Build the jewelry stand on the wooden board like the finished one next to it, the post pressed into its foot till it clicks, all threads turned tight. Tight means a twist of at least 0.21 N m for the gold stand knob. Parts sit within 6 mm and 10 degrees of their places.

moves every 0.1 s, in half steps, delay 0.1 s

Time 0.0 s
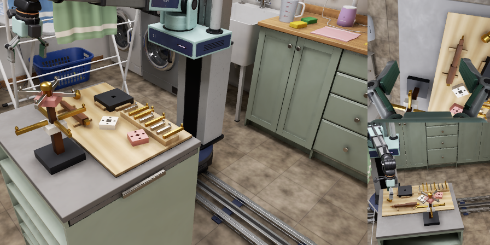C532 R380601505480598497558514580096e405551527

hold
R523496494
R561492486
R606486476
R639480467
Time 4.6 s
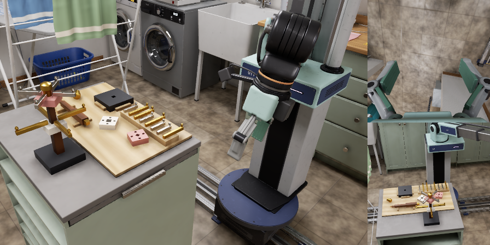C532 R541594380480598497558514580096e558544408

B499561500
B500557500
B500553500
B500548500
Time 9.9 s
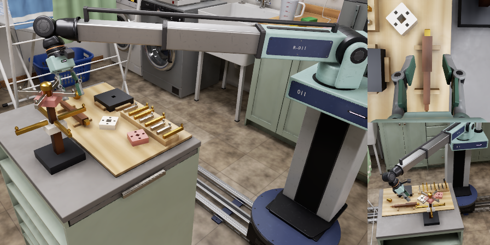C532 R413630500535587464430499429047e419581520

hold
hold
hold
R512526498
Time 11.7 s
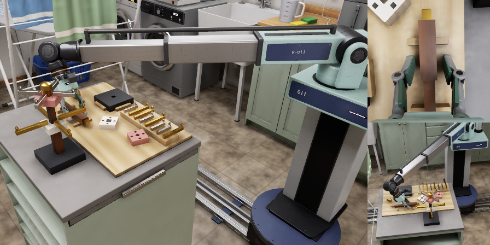C532 R415650500535587464428500431043e420599521

R500500500500500500476
hold
R500492500
R500478500
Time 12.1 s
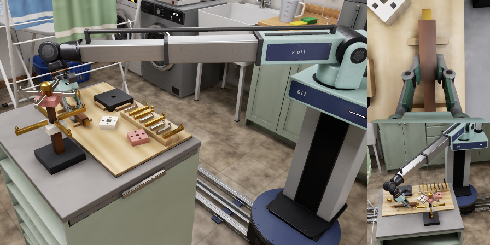C532 R415650500535587464428500431023e420599521

R504456505507500508500
R509434514522500522500
R518420528538500538500
R526420542552500550500
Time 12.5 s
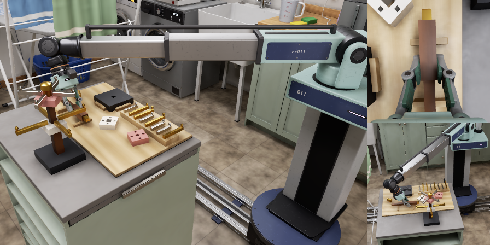C532 R415644501531589467428500431023e422593520

R534428554561500558500
R541440562564500561500
R545450565567500562500
R547458567567498562500
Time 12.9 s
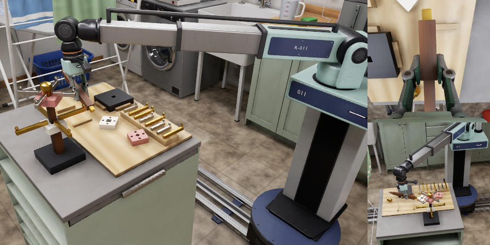C532 R420633509503600496428500431023e443577512

R550464568567500562500
R552468569567500564500
R559472571567500564500
R566476573567498564500
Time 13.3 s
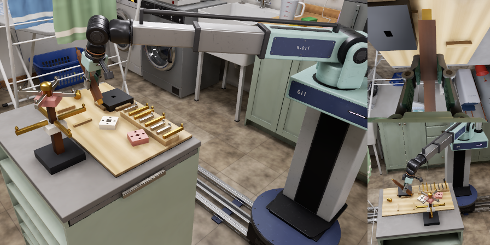C532 R427627520470590532428500431023e469577505

R567482569561498558500
R564494559550498549500
R549504541536500534500
R530516522521500520500
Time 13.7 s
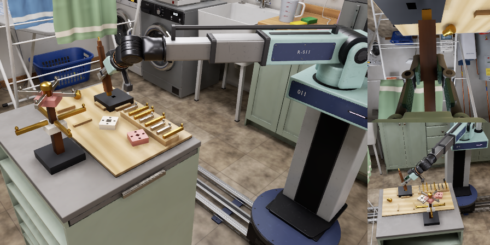C532 R438623531445560558428500431023e494589502

R513516508
R503512503
R501506502500500500500
hold
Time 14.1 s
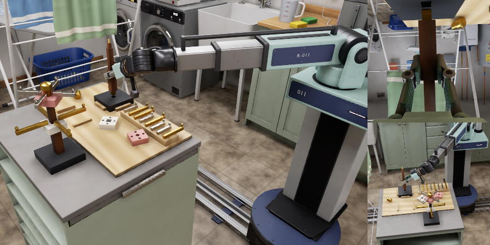C532 R441626534440549563428500431023e500596502

hold
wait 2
R502504499
R502510499
R502514499
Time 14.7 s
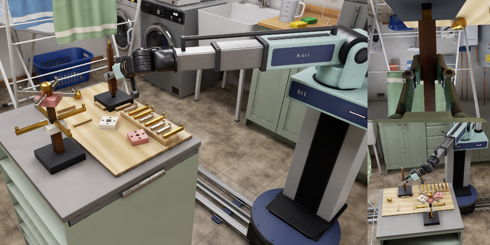C532 R441626534440550563428500431023e500596502

R499514498
R499514498
R500514500
R500516500
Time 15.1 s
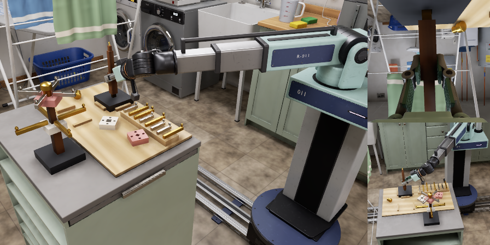C532 R442628534440550563428500431023e500598502

R500516500
R500516500
R500514500
R500514500
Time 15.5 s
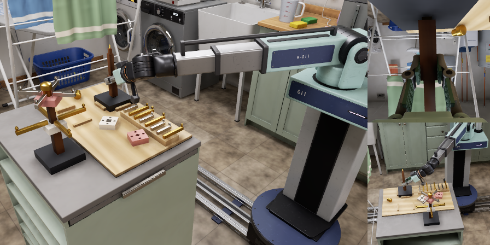C532 R442631534440550563428500431023e500600502

R500514500
R500518500
R498522501
hold
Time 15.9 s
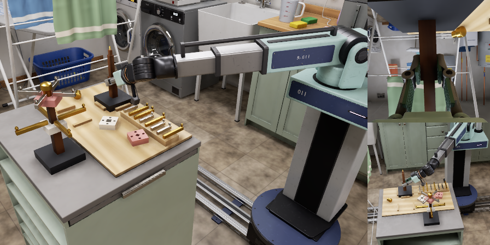C532 R442632534439549563428500430023e500602502

hold
hold
R500508500
R500496500
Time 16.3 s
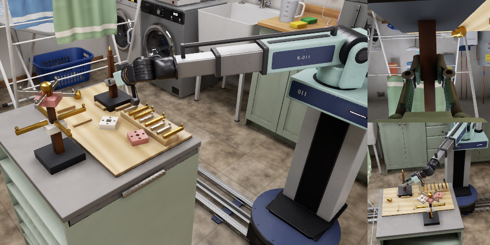C532 R442632534439548563428500430023e500602502

R500494500
hold
hold
hold
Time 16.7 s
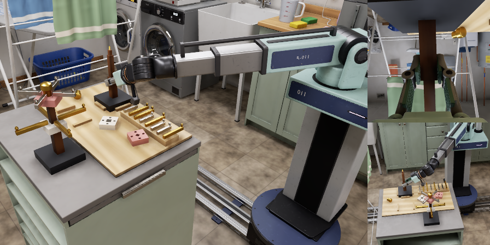C532 R441632534440550563428500431023e500601502

R500500500
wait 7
R500500500500500500540
R500500500500500500540
R500500500500500500540
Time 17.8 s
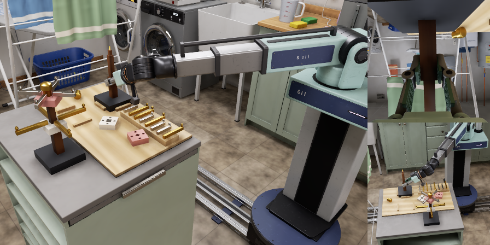C532 R441632534440550562428500431028e500601502

R500500500500500500536
hold
hold
R500496500
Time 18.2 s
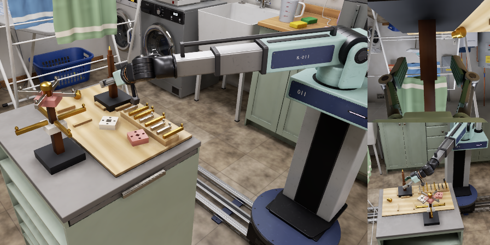C532 R441632534440550562428500431072e500601502

R500482500
R504468494496502501500
R517464467479508507500
R530468438457518516500
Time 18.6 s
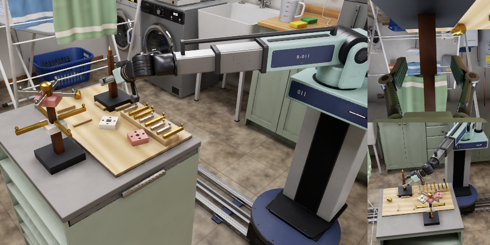C532 R442629533440550562428499431072e500599502

R547478405428532525500
R555488385405544531500
R559494378392554529500
R559500378387562527500
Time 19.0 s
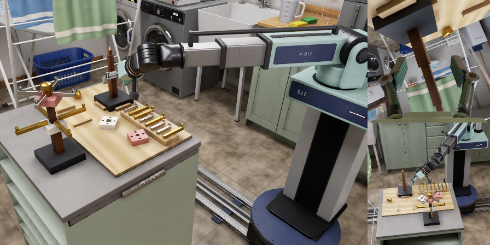C532 R449626519442564550420465452072e505590496

R558506382386568518500
R557510385387574514500
R558516387388578505500
R560520386390580498500
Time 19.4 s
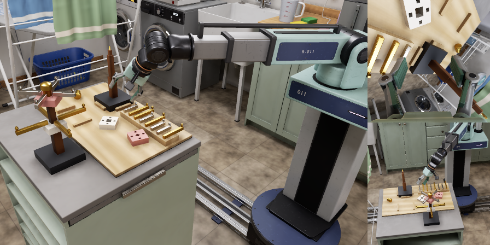C532 R458626500448582524419444514072e512581492

R563528383393582489500
R563538383398582483500
R558552393411574479500
R547558411428560479500
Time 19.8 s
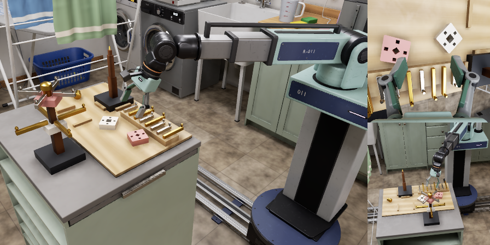C532 R468631481456590495437474573072e517580491

R530550444453538486500
R516536472476520491500
hold
hold
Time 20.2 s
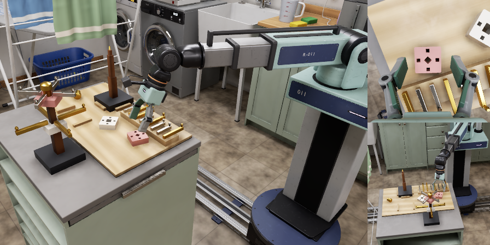C532 R473639472461590481454499589072e520587490

hold
hold
R500524500
R500548500
R500564500
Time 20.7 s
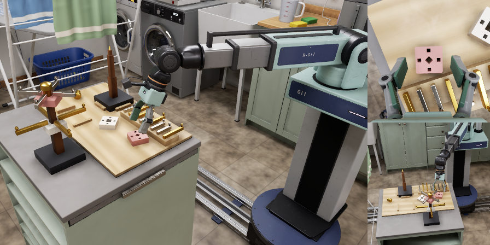C532 R473640472461590480454500589072e519588490

R500562500
R501544502
R501524502
hold
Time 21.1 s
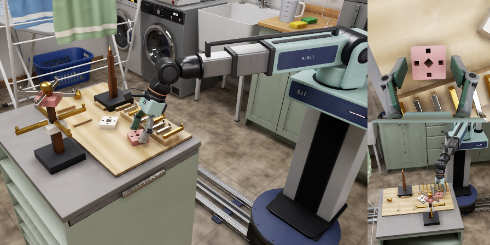C532 R473649472461590480454500589072e519596490

hold
hold
R500500500500500500460
R500500500500500500460
R500500500500500500460
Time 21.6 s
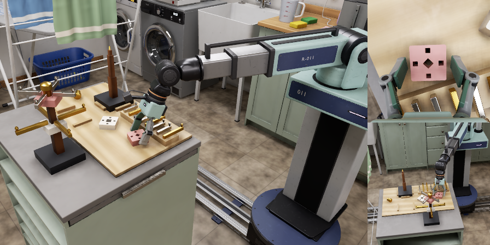C532 R473651472461590480454500589072e519597490

R500500500500500500460
R500500500500500500490
R500500500500500500490
R500498500500500500490
R500488500
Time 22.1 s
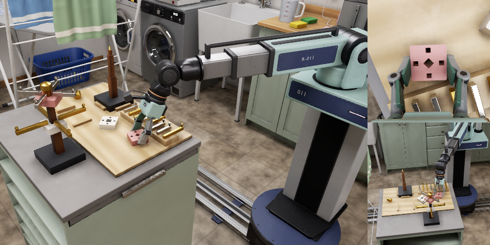C532 R473650472461590480454500589055e520597490

R500472500
R496444508
R491416518
R481388538500498500500
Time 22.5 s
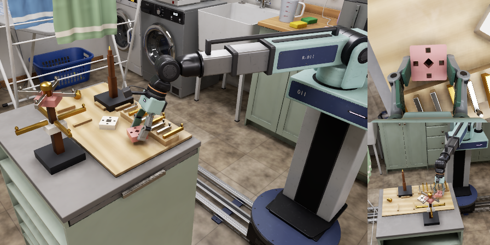C532 R473645472461590480454500589055e519594490

R472368555500494500500
R463362575500490500500
R455364588500486500500
R450372598500482500500
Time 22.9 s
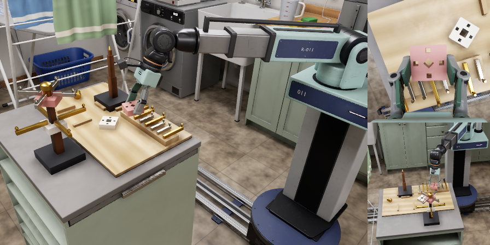C532 R469625481462590479451500587055e516578497

R446378606500480500500
R444386613500480500500
R440394620500480500500
R439406627500480500500
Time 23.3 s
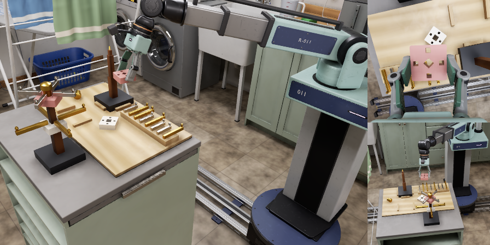C532 R460605499465590475442500582055e506561513

R434416633500480500500
R435434635500482500500
R433452631500484500500
R444478613500488500500
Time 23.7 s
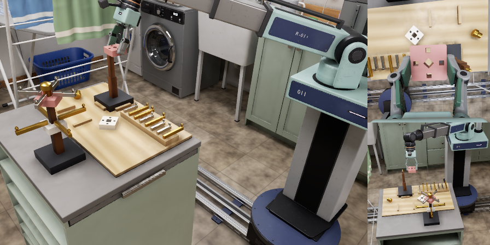C532 R450592520468590471434500575055e494548532

R456498590
R474510555
R486512528
hold
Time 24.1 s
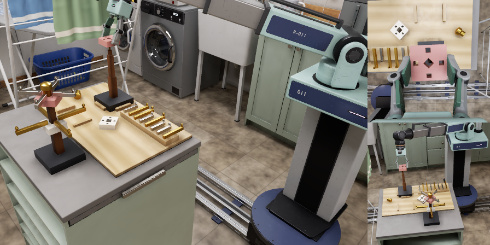C532 R443591534469590469431501572055e485546547

R499504503
R501502502501500502500
hold
hold
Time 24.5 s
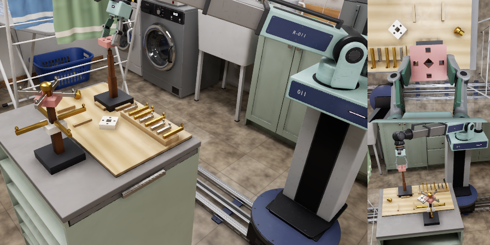C532 R442592534469590470431500572055e484547548

hold
R500518500
R500536500
R500548500
R500548500
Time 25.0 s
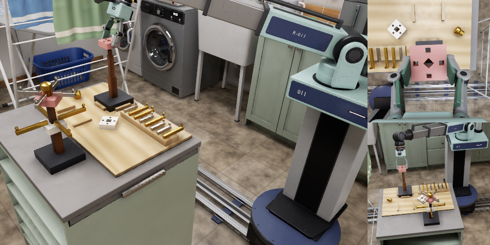C532 R442594534468590470431500572055e485549548

R500540500
R500546500
R500558500
R500572500
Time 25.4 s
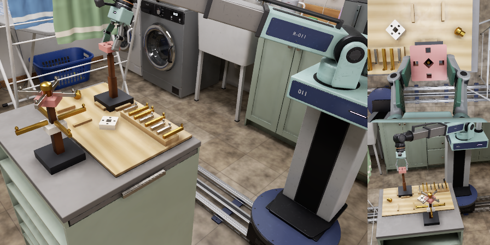C532 R442597534466589469431499572055e485552549

R500578500
R501584502
R500592500
R499596498
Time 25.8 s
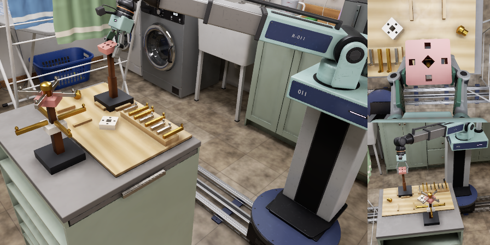C532 R443605534466589469431499572055e486559549

R499590498
R495578497
R495584497
R491506499500500500500
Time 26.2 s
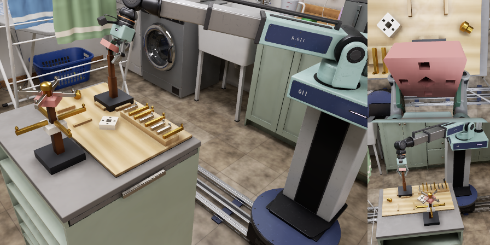C532 R443612535466588468431500572046e485566549

R491504499
R491498497501502502490
R491500499501502502490
R491500499501500502490
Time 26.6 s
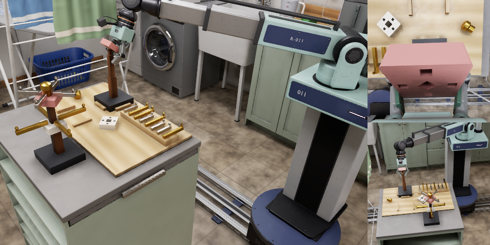C532 R443613535467589467430501572046e486566550

R500502500500500500500
hold
hold
hold
